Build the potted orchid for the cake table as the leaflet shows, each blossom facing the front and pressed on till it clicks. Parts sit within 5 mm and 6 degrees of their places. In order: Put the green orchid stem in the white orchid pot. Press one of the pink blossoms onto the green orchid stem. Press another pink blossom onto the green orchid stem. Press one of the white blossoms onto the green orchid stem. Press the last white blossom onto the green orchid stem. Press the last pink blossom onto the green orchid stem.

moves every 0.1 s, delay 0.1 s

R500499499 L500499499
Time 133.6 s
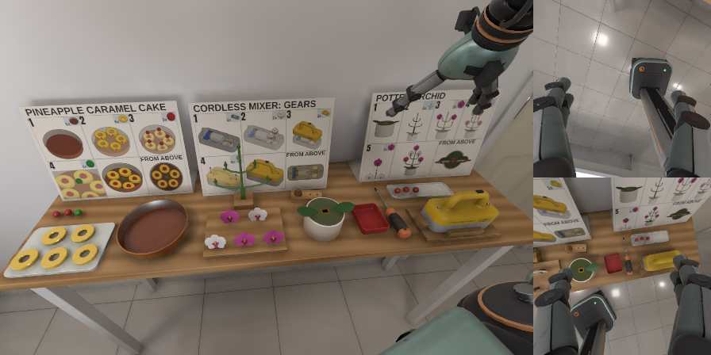C543 R579549357512589544599488496126t500425646i512574647m488574647e624545295 L399585257500600500591500542126t500575645i512426647m488426647e382512180 E476542

R500498499e500499500 L500498499
R501494498e499498502 L500495499
R500490499e500492501 L500490499e499493500
R500485499e500486500 L500485499e499488500
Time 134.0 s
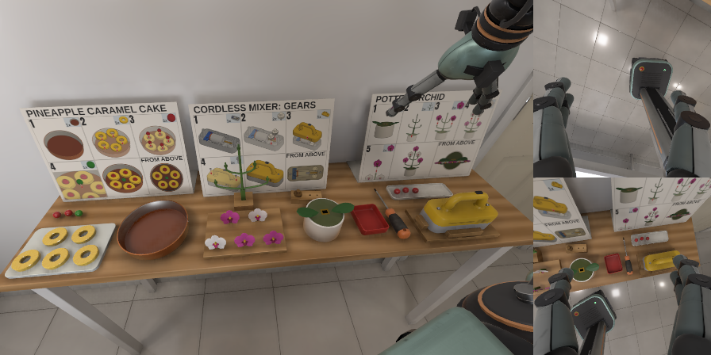C543 R579549357512589544599488496126t500425646i512574647m488574647e624546295 L399585257500600500591500542126t500575645i512426647m488426647e383512180 E476542

R500481498e500482500 L501481498e499482500
R500477498e503469492 L501478498e502477500
R500473499e506445475 L500474499e504472500
R500473499e504447477 L500474499e504472500
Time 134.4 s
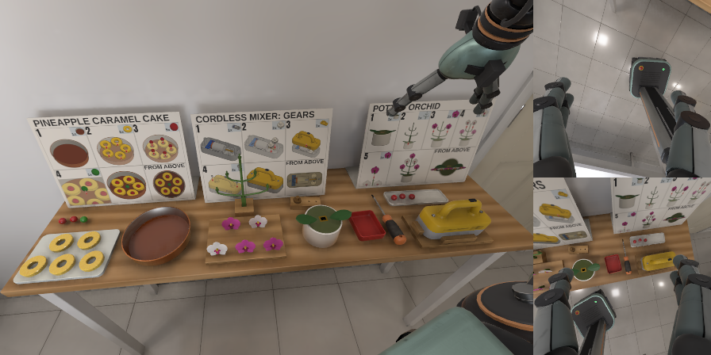C543 R579549357512589544599488496126t500425646i512574647m488574647e626538290 L399584257500600500591500542126t500575645i512426647m488426647e383511180 E476542

R500474498e501464489 L500476498e503475500
R500476499e500475498 L500477499e501477500
R500479500e500481501 L500479500e500480500
R500479500e500479499 L500478500e500479500
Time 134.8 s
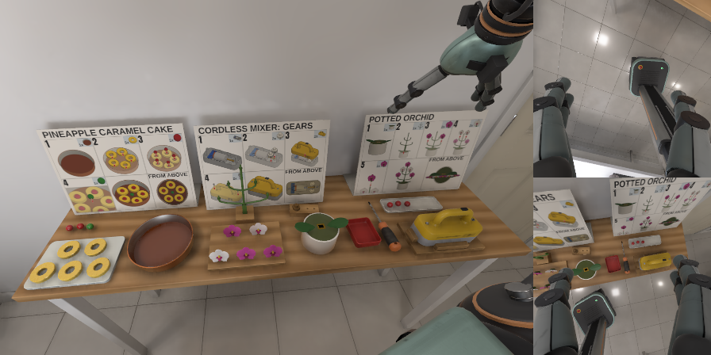C542 R579548357512589544599488496126t500425646i512574647m488574647e626535288 L399583257500600500591500542126t500575645i512426647m488426647e384511181 E476542

R500480499e500481501 L500480499e500481500
R500480498e500484503 L500481498e499482500
R500478498e500479500 L501479498e500480500
R500479498e500481501 L500479499e500480500
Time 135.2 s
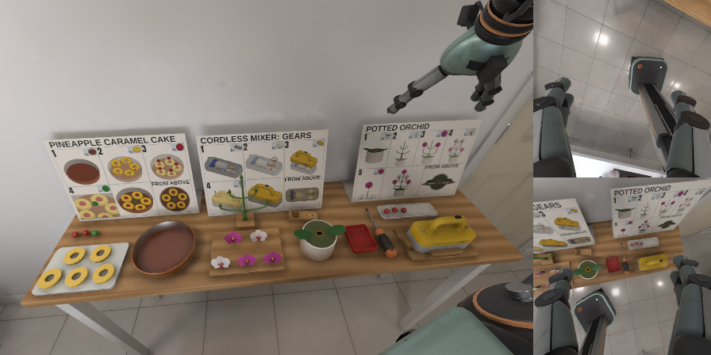C543 R579548357512589544599489496126t500425646i512574647m488574647e626534288 L399583257500600500591500542126t500575645i512426647m488426647e384510180 E476542

R500478498e500478499 L500479499e500479500
R500478499e500476498 L500478499e501478500
R501479499e500481501 L500479499e500479500
R500479498e500480500 L501479498e500480500
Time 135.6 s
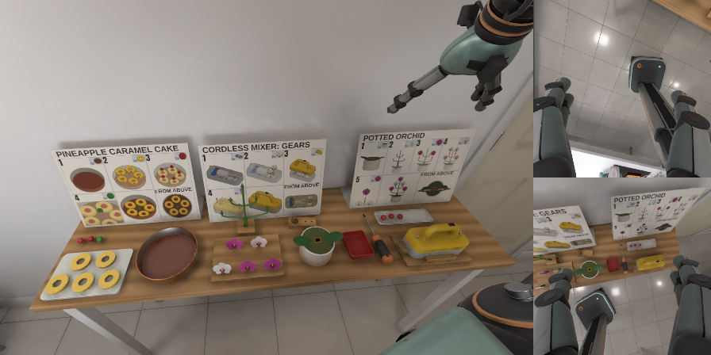C543 R579548357512589544599488496126t500425646i512574647m488574647e626535287 L399583257500600500591500542126t500575645i512426647m488426647e384511180 E476542

R500480498e500483502 L501480498e499482500
R500479498e500482502 L500479498e499481500
R500478499e500479500 L500479499e500480500
R500477499e500478499 L500478499e500478500
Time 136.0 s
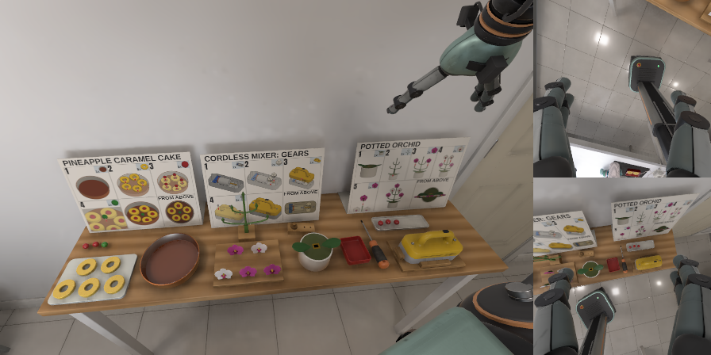C543 R579548357512589544599488496126t500425646i512574647m488574647e626535288 L399583257500600500591500542126t500575645i512426647m488426647e384510180 E476542

R500477498e500479500 L500478499e500478500
R500477498e500478500 L501478498e500478500
R501478498e500480501 L501478498e500479500
R501480498e500488506 L500480498e499482500
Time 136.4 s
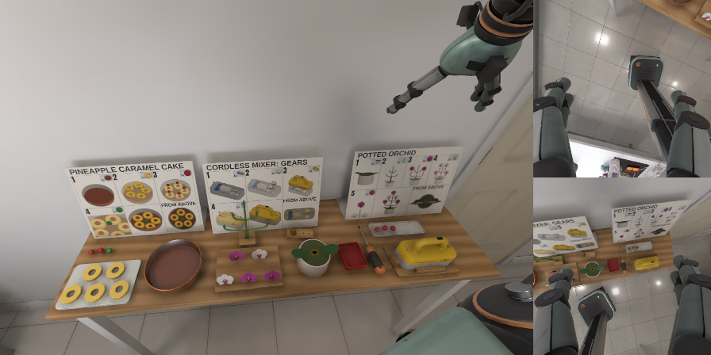C543 R579548357512589544599488496126t500425646i512574647m488574647e626535288 L399583257500600500591500542126t500575645i512426647m488426647e384510180 E476542

R500484499e496514525 L500484499e495486501
R500489499e494520527 L500489499e495491501
R500493500e496507512 L500493500e498495500
hold
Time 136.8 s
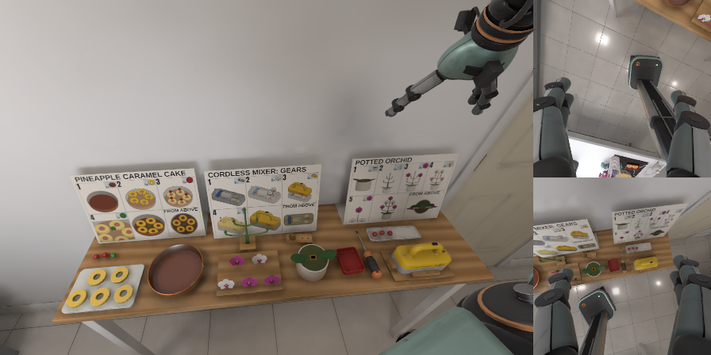C543 R579549357512589544599489496126t500425646i512574647m488574647e624545295 L399585257500600500591500542126t500575645i512426647m488426647e382512180 E476542

R501499497
hold
hold
hold
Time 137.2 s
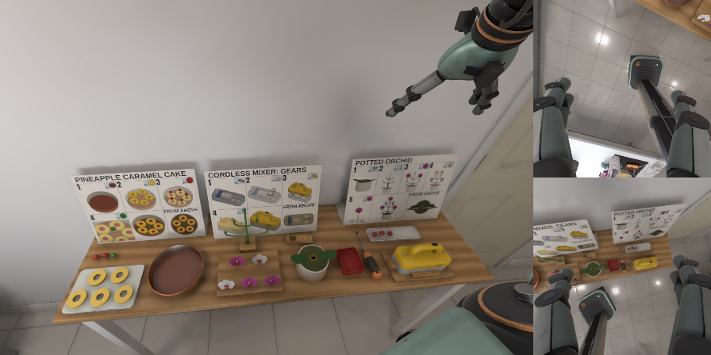C542 R579549357512589544599488496126t500425646i512574647m488574647e624545296 L399585257500600500591500542126t500575645i512426647m488426647e382512181 E476542

B500500498
B499499493
B498498485
B496498476
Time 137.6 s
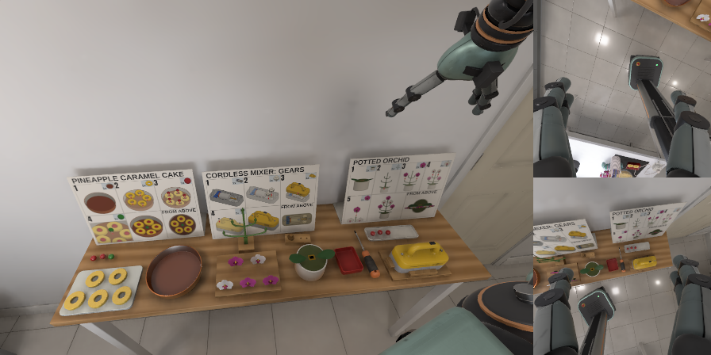C543 R579549357512589544599488496126t500425646i512574647m488574647e625545295 L399585257500600500591500542126t500575645i512426647m488426647e383512180 E476542

B495497467
B494496458
B493496452
B492495445
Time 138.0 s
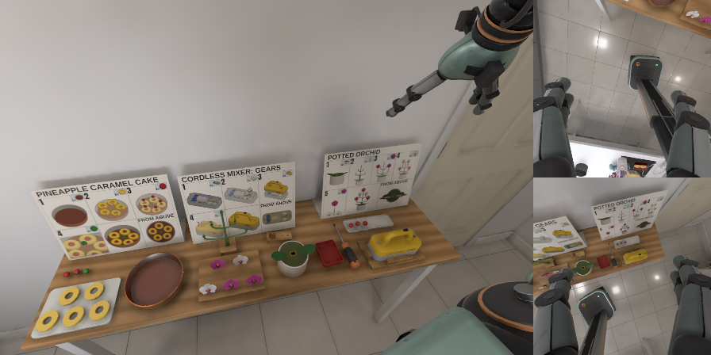C543 R579549357512589544599488496126t500425646i512574647m488574647e624545296 L399585257500600500591500542126t500575645i512426647m488426647e382512180 E476542

B491494437
B491494432
B490494429
B489493423
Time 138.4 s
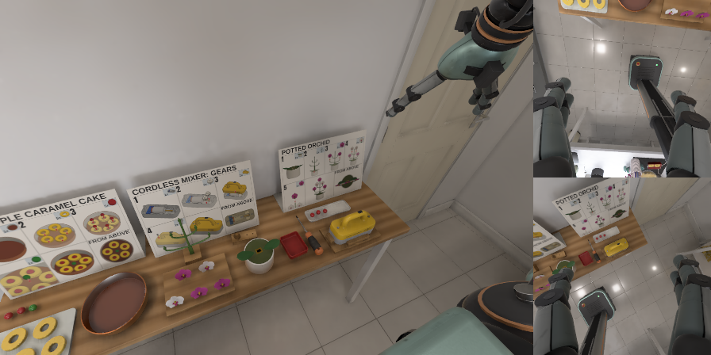C543 R579549357512589544599488496126t500425646i512574647m488574647e625545295 L399585257500600500591500542126t500575645i512426647m488426647e383512180 E476542

B488493421
B488493419
B488493419
B488493417
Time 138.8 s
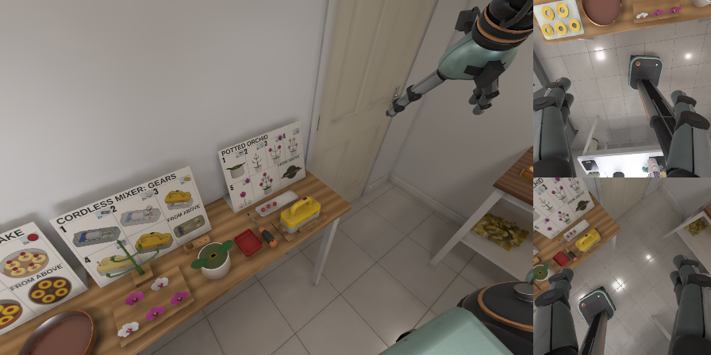C543 R579549357512589544599489496126t500425646i512574647m488574647e624545295 L399585257500600500591500542126t500575645i512426647m488426647e382512180 E476542

B489493420
B489493420
B489493424
B489494427
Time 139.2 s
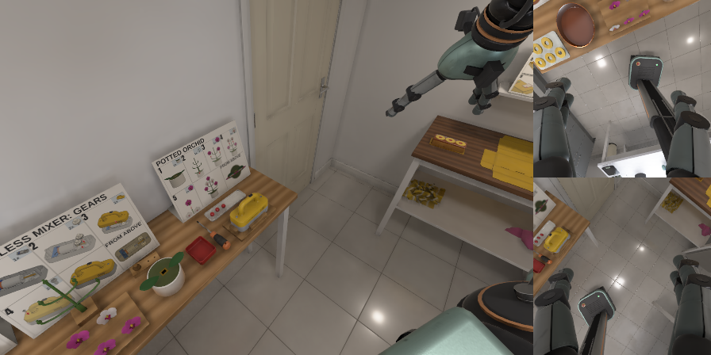C543 R579549357512589544599489496126t500425646i512574647m488574647e624545295 L399585257500600500591500542126t500575645i512426647m488426647e383512180 E476542

B490494432
B491495438
B492495445
B493495449
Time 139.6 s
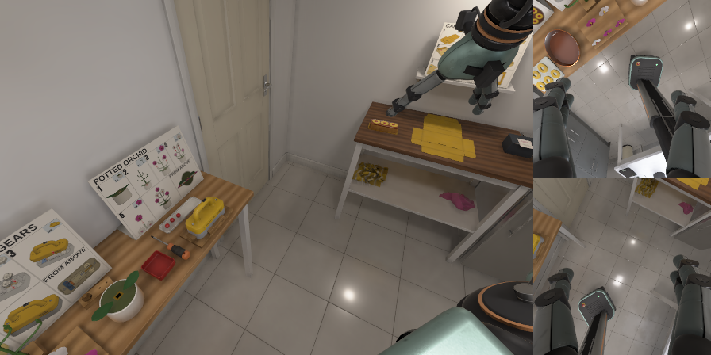C543 R579549357512589544599489496126t500425646i512574647m488574647e624545296 L399585257500600500591500542126t500575645i512426647m488426647e382512180 E476542

B495496459
B496497467
B496498475
B497498483
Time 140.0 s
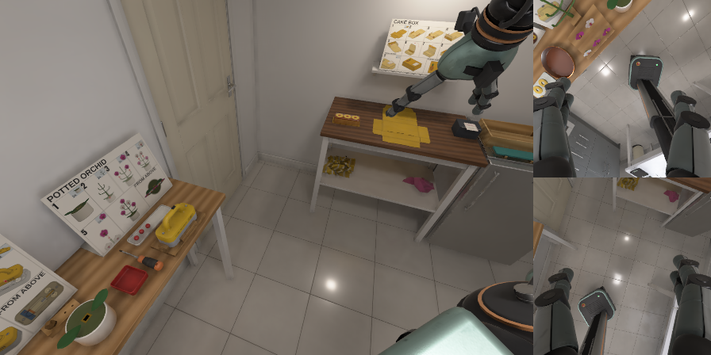C543 R579550357512589544599489496126t500425646i512574647m488574647e624545295 L399585257500600500591500542126t500575645i512426647m488426647e382511180 E476542

B499499491
hold
hold
hold
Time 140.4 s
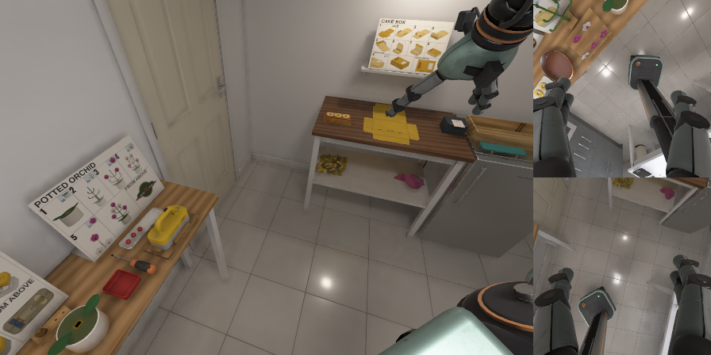C543 R579549357512589544599489496126t500425646i512574647m488574647e624545296 L399585257500600500591500542126t500575645i512426647m488426647e382512181 E476542

E510501
E532503
E562507
E594510
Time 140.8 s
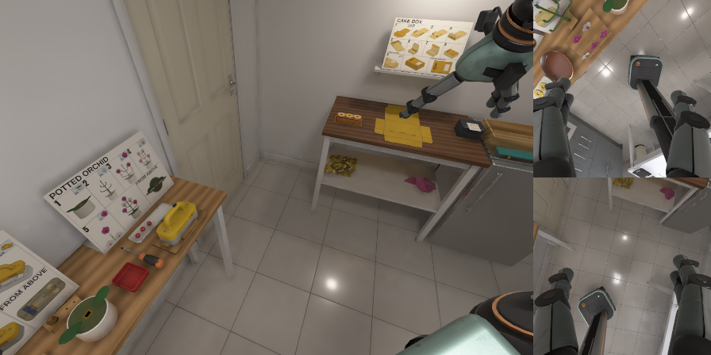C543 R593549347517589543598488485126t500425646i512574647m488574647e631545281 L403585268500600500595500531126t500575645i512426647m488426647e378512194 E482543

E622513
E641514
E650515
E649515
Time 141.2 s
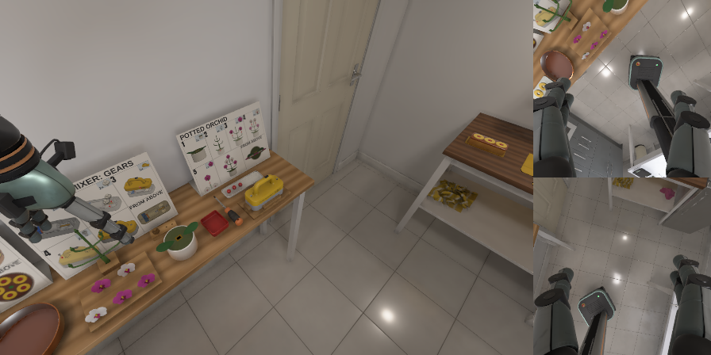C547 R641548281537589527575488435126t500425646i512574647m488574647e637544204 L438584316500600500597500475126t500575645i512426647m488426647e377510267 E515546

E638515
E616512
E586509
E551505
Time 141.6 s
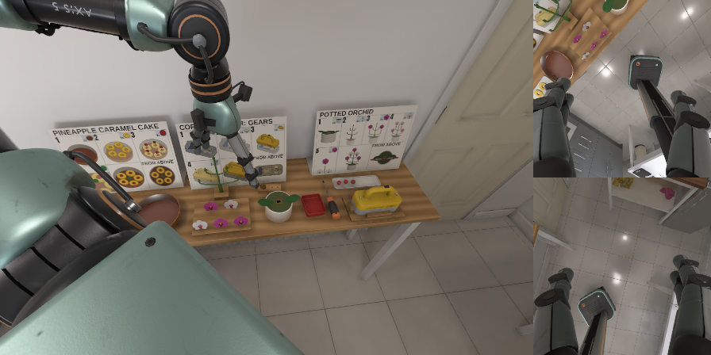C549 R647547209546589506535488407126t500425646i512574647m488574647e608543143 L485583336500600500573500432126t500575645i512426647m488426647e408510322 E543549

hold
hold
hold
hold
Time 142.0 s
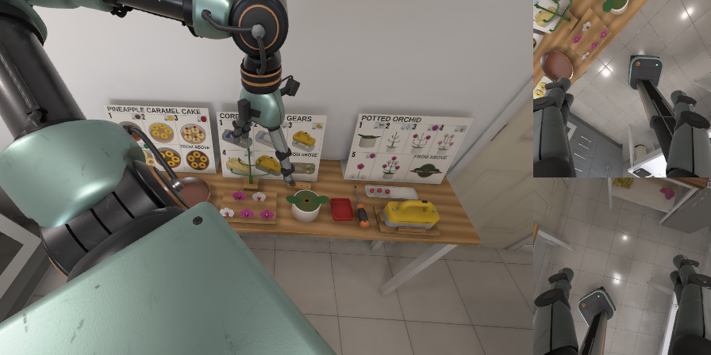C550 R643547191546589500523488403126t500425646i512574647m488574647e596543131 L499582337500600500564500423126t500575645i512426647m488426647e420509333 E550550

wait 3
L501500499499499499500
L506501498495495497500
L513502497490490494500
L521502498485484491500
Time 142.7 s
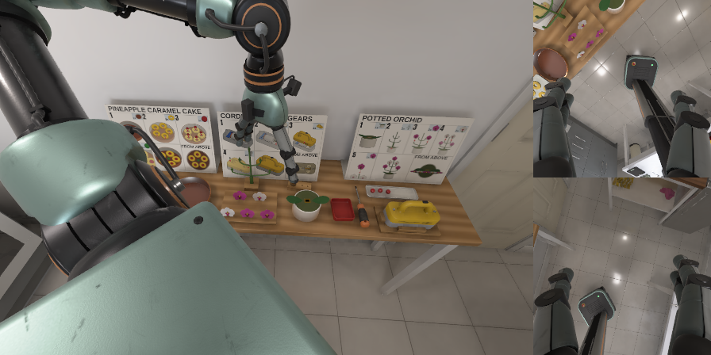C550 R643547191546589500523488403126t500425646i512574647m488574647e596543131 L502583337505600492570491429126t500575645i512426647m488426647e421511335 E550550

L528501499479479489500
L533500502474474488500
L537499507469468488500
L539498515465464488500
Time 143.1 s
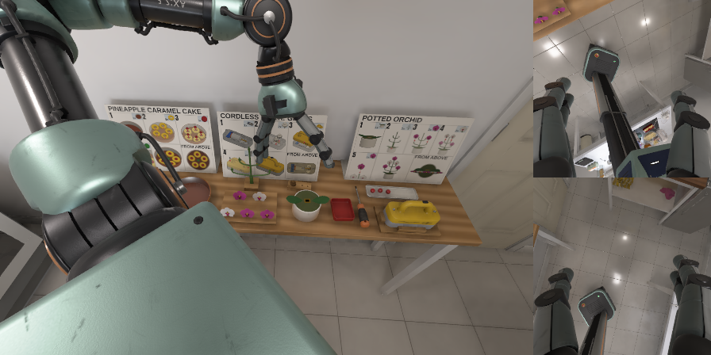C550 R643547191546589500523488403126t500425646i512574647m488574647e596543131 L517583337530588463586458471126t500575645i512426647m488426647e422523343 E550550

L538498527461460489500
L534501540458457491500
L526507553456456493500
L516516563455455495500
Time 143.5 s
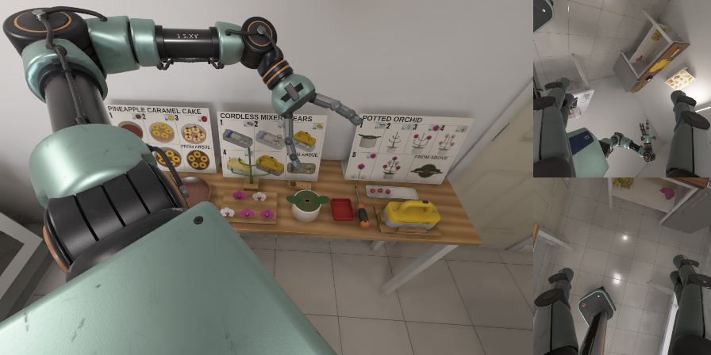C550 R643547191546589500523488403126t500425646i512574647m488574647e596543130 L533583354570551450571455554126t500575645i512426647m488426647e421543348 E550550

L504527570454456496500e494548497
L491537572455457497500
Re501500500 L479545568459461498500
L470549560464464499500
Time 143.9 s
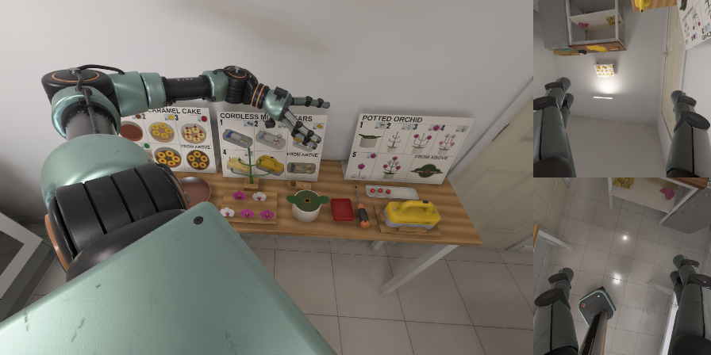C550 R643547191546589500523488403126t500425646i512574647m488574647e595543130 L531598385596522481518509598126t500575645i512426647m488426647e418564344 E550550

L465550550468468499500
L466545537474474499500
L470537526481480499500
L478526517487486500500
